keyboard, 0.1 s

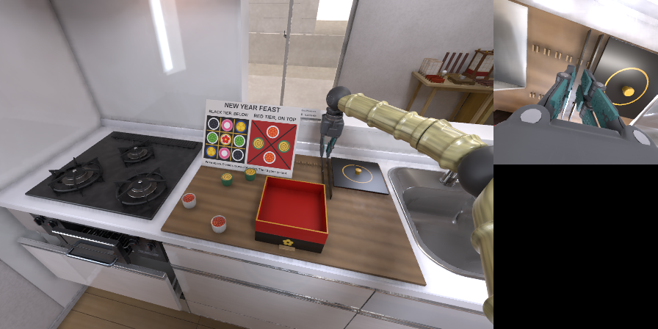R 340 538 791, 0 100 -1, 97 0 -23, 14. Base. Camera 652, 0 61 79, 100 0 0

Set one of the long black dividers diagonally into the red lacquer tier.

> f1
